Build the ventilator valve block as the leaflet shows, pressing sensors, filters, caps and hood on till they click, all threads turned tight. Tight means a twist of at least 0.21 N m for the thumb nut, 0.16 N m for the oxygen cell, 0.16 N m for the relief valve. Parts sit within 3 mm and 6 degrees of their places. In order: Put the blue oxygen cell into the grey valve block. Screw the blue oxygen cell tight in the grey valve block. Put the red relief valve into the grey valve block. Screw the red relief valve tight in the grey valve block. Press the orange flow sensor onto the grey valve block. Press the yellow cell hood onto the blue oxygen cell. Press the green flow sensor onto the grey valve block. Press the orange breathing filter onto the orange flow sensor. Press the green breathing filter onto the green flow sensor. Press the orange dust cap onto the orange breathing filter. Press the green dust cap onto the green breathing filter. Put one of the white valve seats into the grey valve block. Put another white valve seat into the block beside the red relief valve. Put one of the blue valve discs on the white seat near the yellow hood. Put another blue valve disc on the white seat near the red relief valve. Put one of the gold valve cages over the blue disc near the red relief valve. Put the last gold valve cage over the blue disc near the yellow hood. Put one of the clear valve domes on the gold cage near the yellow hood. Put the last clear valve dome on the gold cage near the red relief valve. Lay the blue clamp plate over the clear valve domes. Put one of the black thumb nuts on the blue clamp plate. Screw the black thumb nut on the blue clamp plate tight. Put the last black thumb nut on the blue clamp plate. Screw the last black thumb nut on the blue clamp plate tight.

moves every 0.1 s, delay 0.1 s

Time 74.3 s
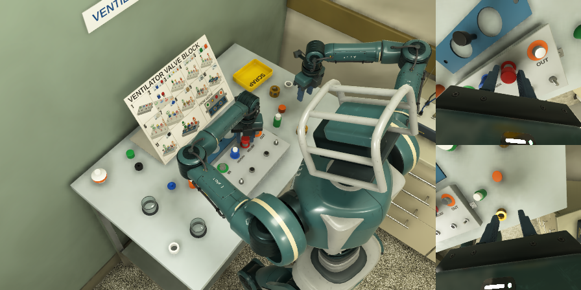C555 R581791509500600500575500566041e653723489 L525811474500600500597500526038e482753413

L500500500500445500500
L500500500500445500500
L500500500500445500500
L500500500500446500500
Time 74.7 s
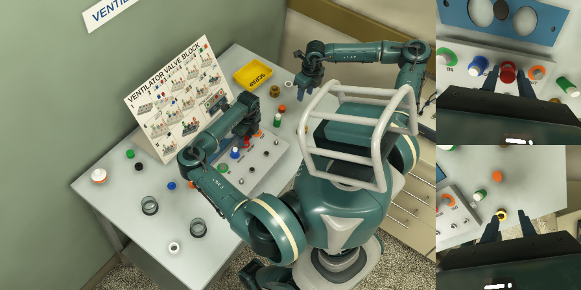C555 R581791509500600500575500566041e653723489 L525811474500600500550500587038e482754413

L500500500500446499500
L500500500500445499500
L500500499500445500500
L500500500500445500500
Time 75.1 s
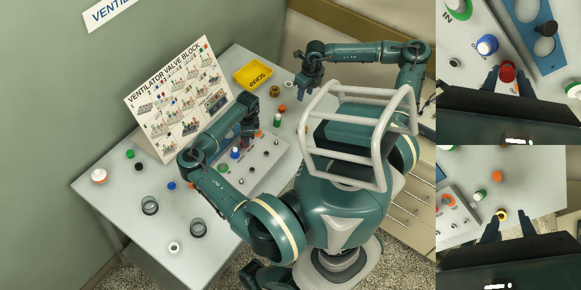C555 R581791509500600500575500566041e653723489 L525811474500600500474500597038e482755413

L500500500500446500500
L500500500500446500500
L500500500499446500500
L501500500499445500500
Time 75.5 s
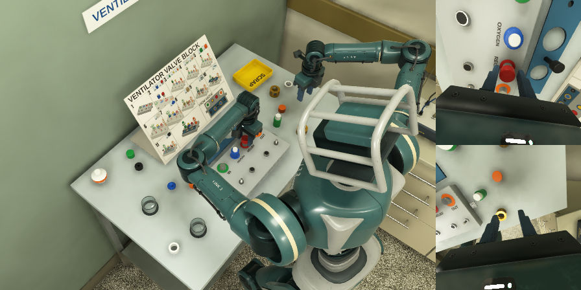C555 R581791509500600500575500566041e653723489 L525811474500600499409501542038e483757413

L500500500500445500500
L500500500500446500500
L499500500500446500500
L500500500500445500500
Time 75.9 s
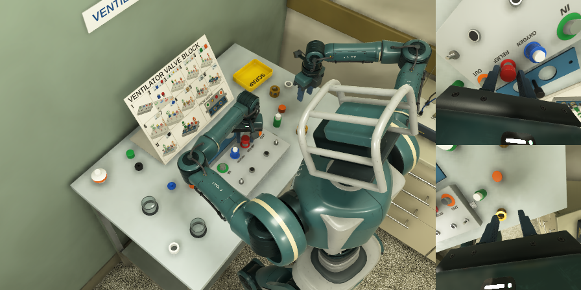C555 R581791509500600500575500566041e653723489 L525811474500600500406500467038e483759412

L500500500500446500500
L500500500500445500500
L500500500500446500500
L501500500500446500500
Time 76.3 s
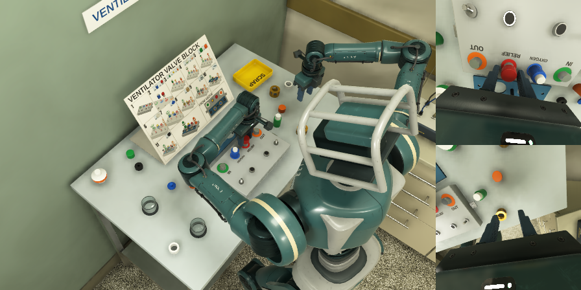C555 R581791509500600500575500566041e653723489 L525811474500600500448500415038e483762412

L500500500500446500500
L500500500499446500500
L500500500499445500500
L500501500500446500500
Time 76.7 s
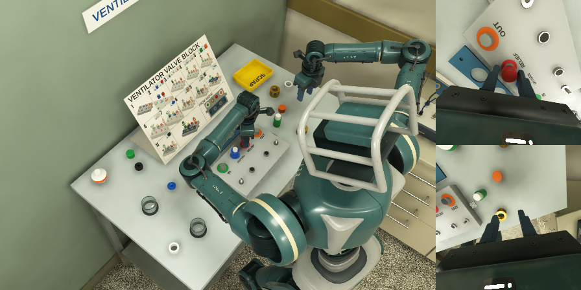C555 R581791509500600500575500566041e653723489 L525811474500600500532500405038e485764412

L500500500500449500500
L500500500500467500500
hold
hold
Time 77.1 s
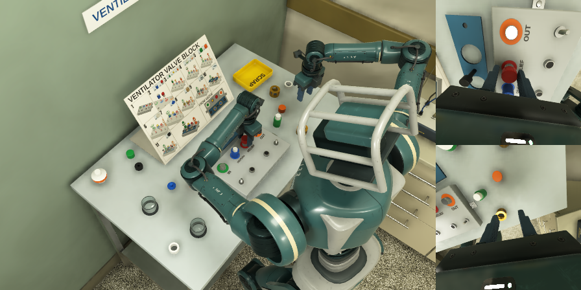C555 R581791509500600500575500566041e653723489 L525811474500600500566500425038e485766412

L500500500500500500484
hold
hold
hold
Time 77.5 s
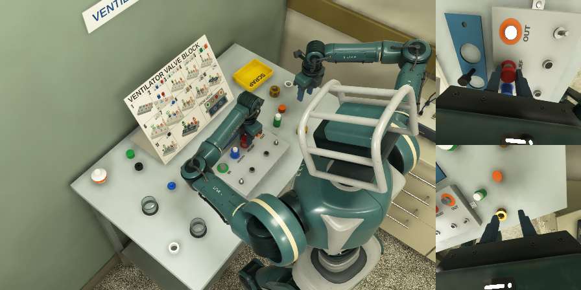C555 R581791509500600500575500566041e653723489 L525811474500600499566499425028e485767412

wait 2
L499500501501523500500
L499500501501545500500
L499500501501556500500
L499500501501557500500
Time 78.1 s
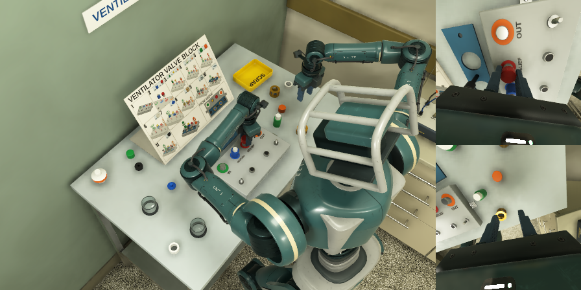C555 R581791509500600500575500566041e653723489 L525811474500600499531499405028e484764412

L498500502501557500500
L498500502501556500500
L498500502501556500500
L499500502501557500500
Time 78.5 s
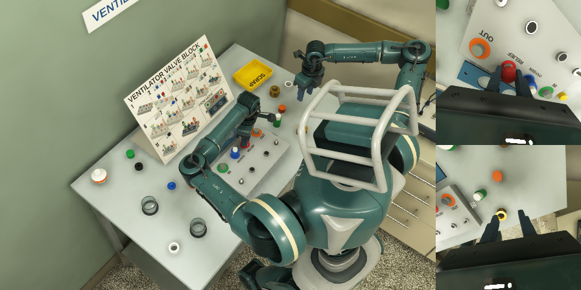C555 R581791509500600500575500566041e653723489 L525811474500600499453499411028e484761412

L499500502501557500500
L499500502501557500500
L499500502501557499500
L499500502501556499500e499498500
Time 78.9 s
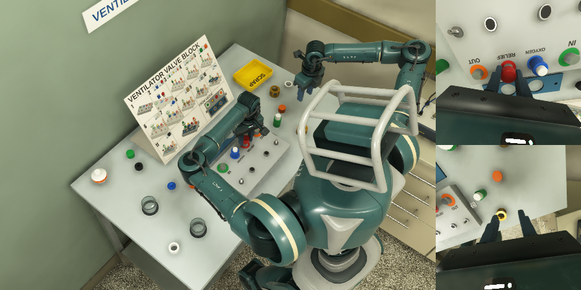C555 R581791509500600500575500566041e653723489 L525811474500600499404500472028e483758413

L499500502501557499500
L499500503501557499500
L499500502501557499500
L500500502501557499500
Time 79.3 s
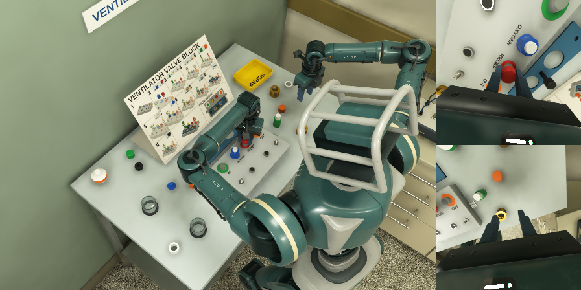C555 R581791509500600500575500566041e653723489 L525811474500600499414500550028e482757413

L500499502500556499500
L500499502500557499500
L500499502500557499500
L500499502500557499500
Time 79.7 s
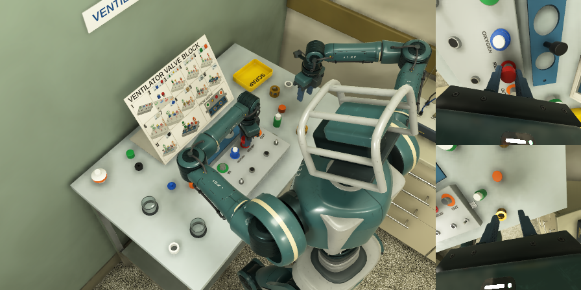C555 R581791509500600500575500566041e653723489 L525811474500600500486500599028e482755413

L500499502500557499500
L500499502500556500500
L500499502500557500500
L500499501500557500500
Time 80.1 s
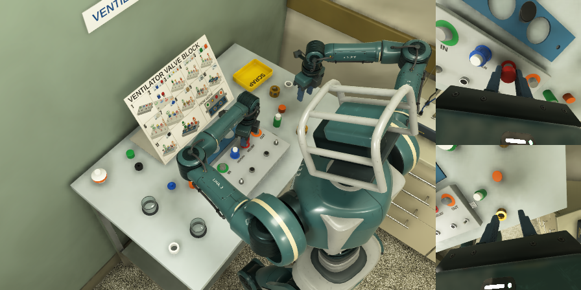C555 R581791509500600500575500566041e653723489 L525811474500600500554500584028e482753413

L500499501501556500500
L500499501500555500500
L500499501500546500500
L499499501501535500500
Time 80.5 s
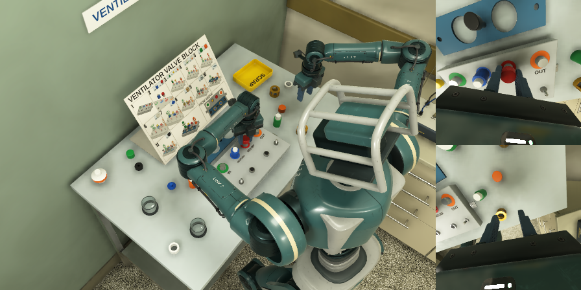C555 R581791509500600500575500566041e653723489 L525811474500600499598500522028e482752413

L499499501501530500500
L499499501501528500500
L500500500500494500500
hold
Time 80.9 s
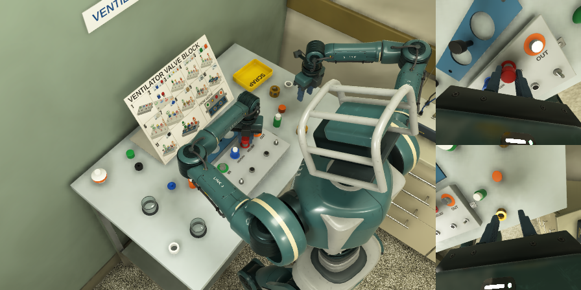C555 R581791509500600500575500566041e653723489 L525811474500600500600500491028e482751413

hold
hold
hold
L500500500500513500500
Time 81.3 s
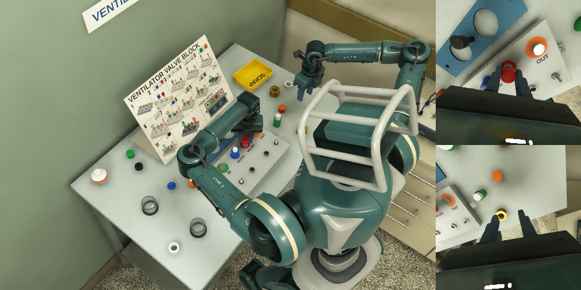C555 R581791509500600500575500566041e653723489 L525811474500600500600500498028e482751413

L500500500500525500500
L500500500500521500500
hold
hold
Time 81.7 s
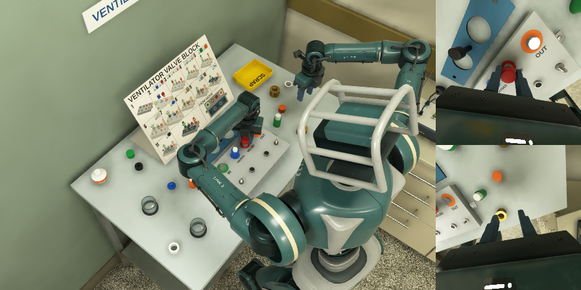C555 R581791509500600500575500566041e653723489 L525811474500600500597500477028e482751413

hold
L500500500500502500513
hold
hold
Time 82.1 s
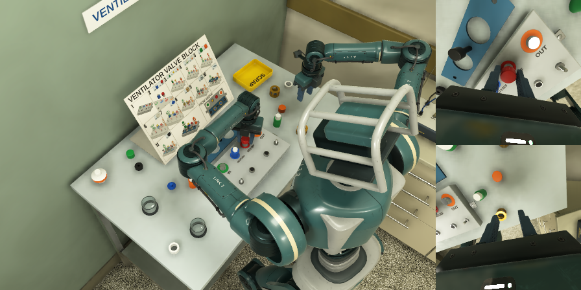C555 R581791509500600500575500566041e653723489 L525811474500600500597500476041e482751413

hold
L500494500500501500511
L500485500
L497477497499497500500
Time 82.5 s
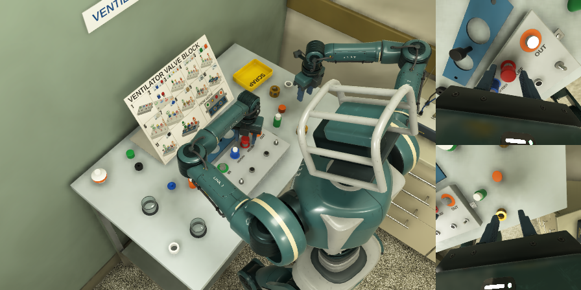C555 R581791509500600500575500566041e653723489 L525809474500600500597500475052e482750413

L492475493498492500500
L485477486497487500500
L478483477497484501500
L472489470496482501500
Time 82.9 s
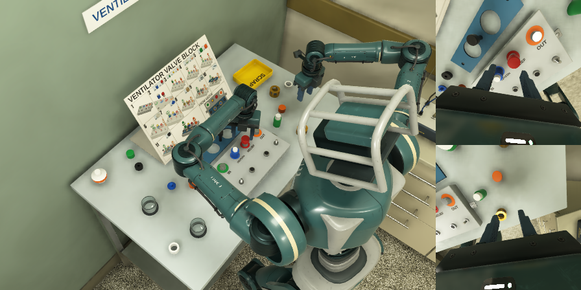C555 R581791510500600500575500566041e653723489 L519799468500600496600500491052e477745409

L467495468496481500500
L462501468495481499500
L458506470495482499500
L454509471495482499500
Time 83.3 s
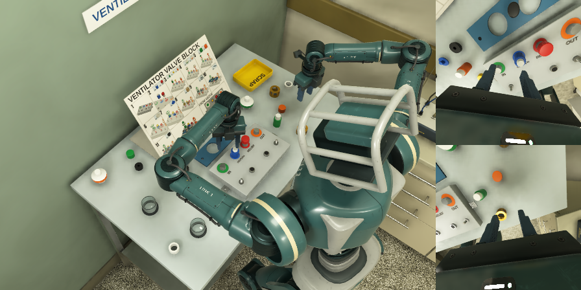C555 R581791509500600500575500566041e653723489 L504799455502600491598499518052e466745396

L453510473495482499500
L454508474494482499500
L457504475493482498500
L465500477494484498500
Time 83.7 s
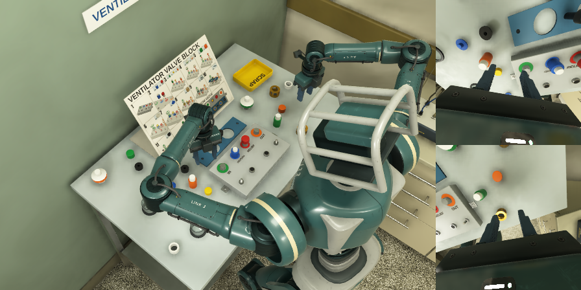C555 R581791509500600500575500566041e653723489 L485802444508598484590500543052e459747382

L473498480494487497500
L482500482495490497500
L491504483497493498500
L498506487498495500500
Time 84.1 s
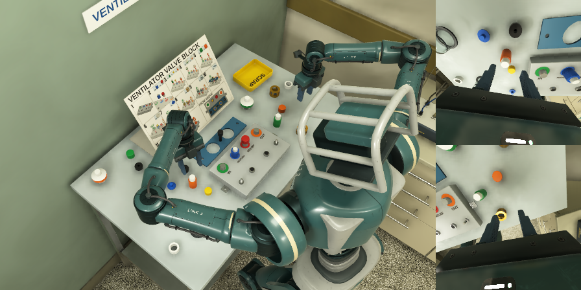C555 R581791510500600500575500566041e653723489 L477802436515597479582499557052e456747374

L500503494499498500500
hold
hold
hold
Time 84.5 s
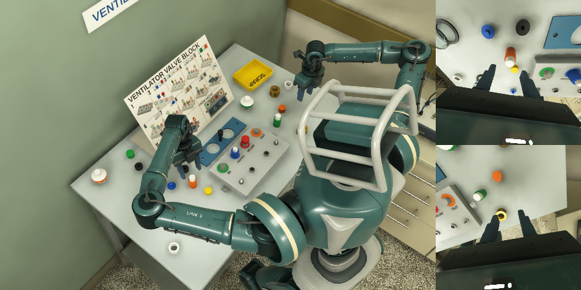C555 R581791509500600500575500566041e653723489 L477803435515597479581500558052e456748373

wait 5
L502507500
L503515499
L502522498
L500524499
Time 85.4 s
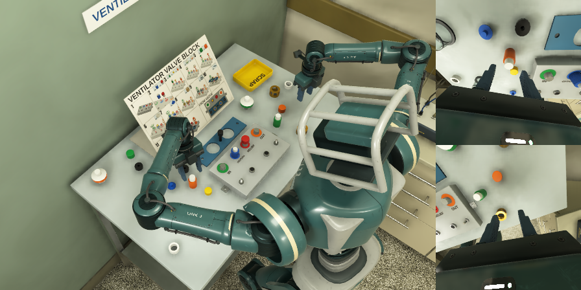C555 R581791509500600500575500566041e653723489 L478808435515597479581500558052e456750373

L500525500
L500523500
L500518500
L500513500
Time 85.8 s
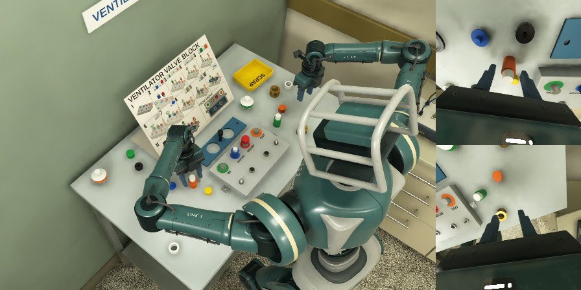C555 R581791509500600500575500566041e653723489 L478818435515597479581500558052e457754374

L500508500e500499500
L500503500
hold
L500500500500500500466
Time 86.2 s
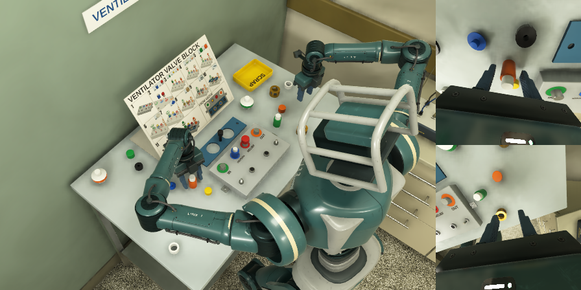C555 R581791509500600500575500566041e653722489 L478820435515597479581500558052e457754374

L500500500
hold
hold
hold
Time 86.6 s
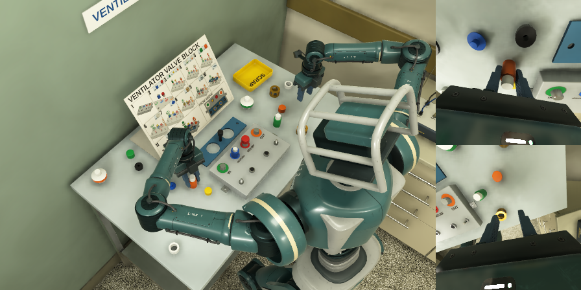C555 R581791509500600500575500566041e653722489 L478820435515597479581500558028e457754374

hold
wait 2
L500490500
L501479501
L506470507501497501500
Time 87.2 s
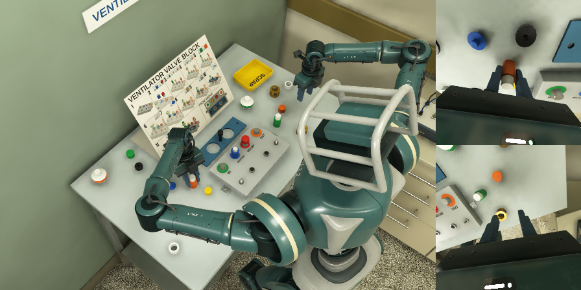C555 R581791509500600500575500566041e653722489 L478817435515597479581500558028e456752374

L512468515501495501500
L522473527502491502500
L529481536503487503500
L534486541503484503500
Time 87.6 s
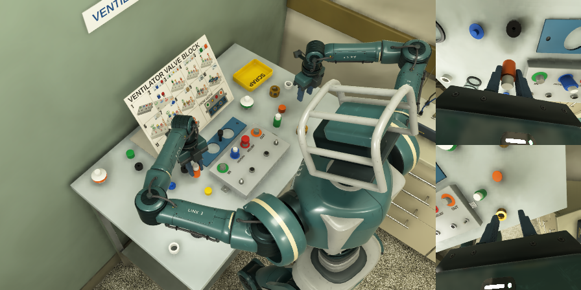C555 R581791509500600500575500566041e653722489 L484805442515597482575500566028e459748382

L535488541502484502500
L535486540501484500500
L535483540501483499500
L535484540500482499500
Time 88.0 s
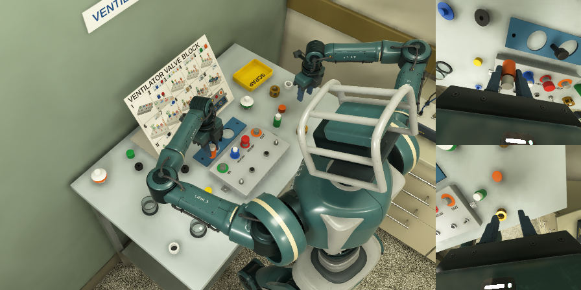C555 R581791509500600500575500566041e653722489 L501799462517598488555500584028e467747397

L536486540499482498500
L537491541499482498500
L538497540500483498500
L540504536500484498500
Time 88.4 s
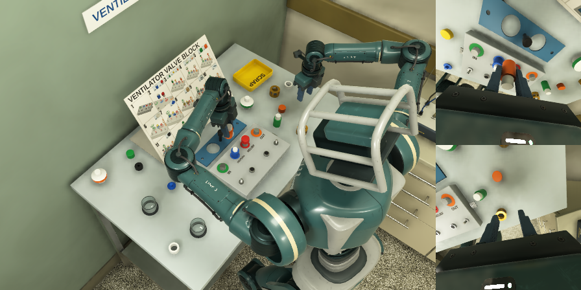C555 R581791509500600500575500566041e653722489 L514795476521597491535501594028e480745412

L541510529501487498500
L539515520501490498500
L534516511501494499500
L527514504500497499500
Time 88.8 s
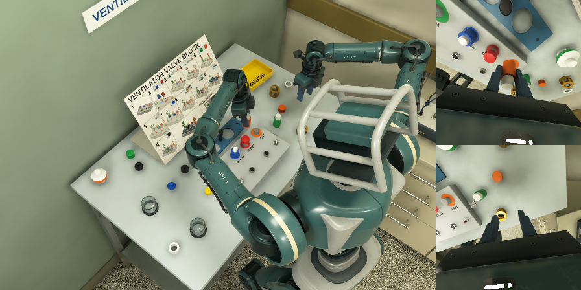C555 R581791510500600500575500566041e653722489 L530799487525597495518500598028e491748420

L520511500500499500500e508503504
L510507499e503500501
L504502499
hold
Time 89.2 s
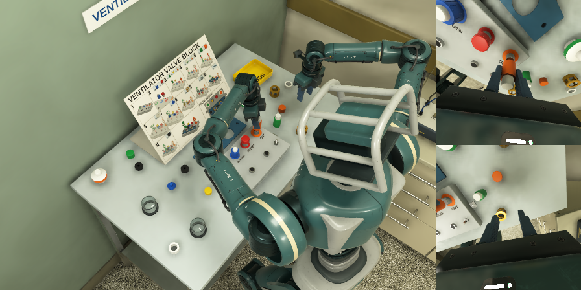C555 R581791509500600500575500566041e653722489 L537803487525597496516500599028e494749421

hold
hold
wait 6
L499501501
L499503501
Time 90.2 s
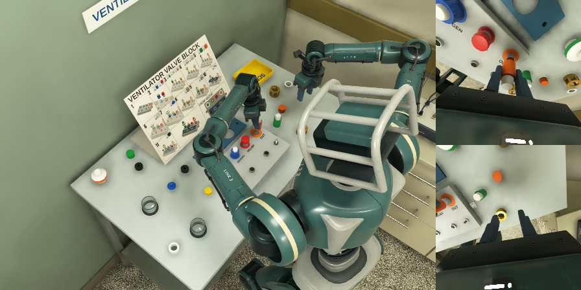C555 R581791509500600500575500566041e653722489 L537803488525597496516500599028e494749421

L499505501
L500506501
L500506501500500499500
L500506500
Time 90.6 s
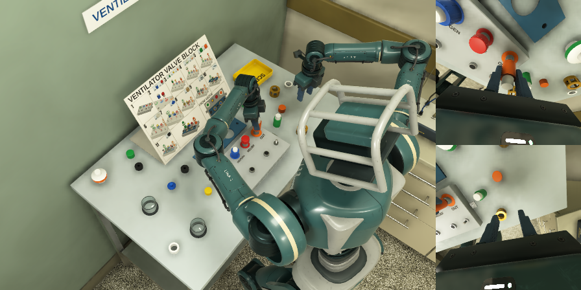C555 R581791509500600500575500566041e653722489 L537806488526596495516500599028e494750421

L499505500
L499505500
L500506500
L500506500
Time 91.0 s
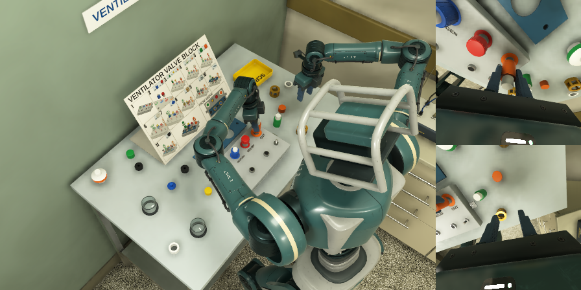C555 R581791509500600500575500566041e653722489 L537808488526596495516500599028e494752421

L500506500
L500506500
L500506500
L500505500
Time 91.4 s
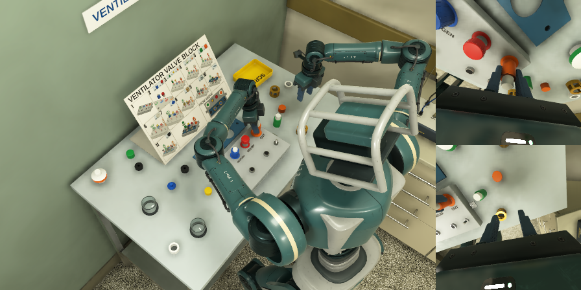C555 R581791509500600500575500566041e653722489 L537810488526596495516500599028e494753421

L500504500
hold
hold
L500506500
L500510500
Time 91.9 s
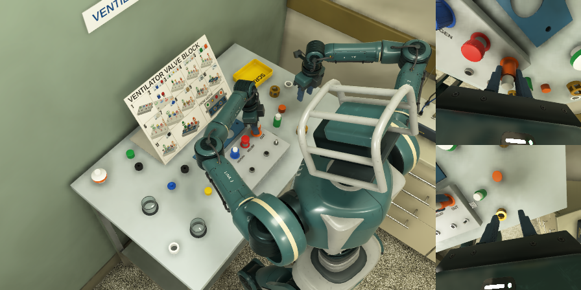C555 R581791509500600500575500566041e653722489 L537811488526596496516500599028e495753421

L500513500
L500516500
hold
hold
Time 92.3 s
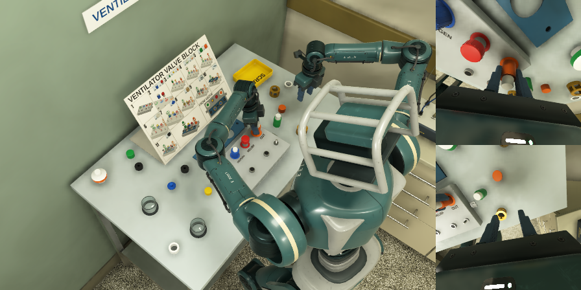C555 R581791509500600500575500566041e653722489 L537811488526596496516500599028e495753421

hold
L500509500
L500504500
L500500500
L500498500
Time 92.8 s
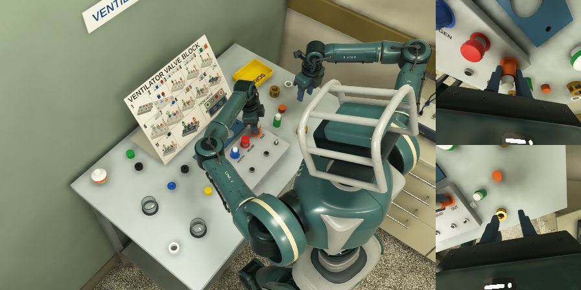C555 R581791509500600500575500566041e653723489 L537811488526596495516500599028e495753421

L500497500
hold
hold
L500500500
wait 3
L500500500500500500514
hold
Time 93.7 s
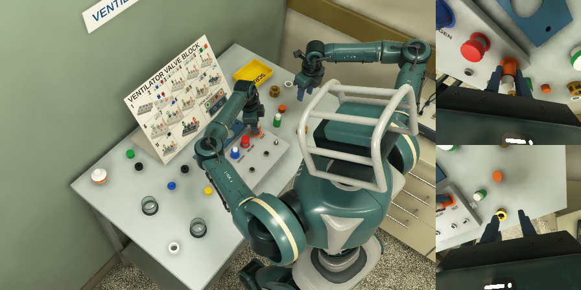C555 R581791509500600500575500566041e653722489 L537811488526596496516500599030e495753421

hold
hold
L500496500
L500486500
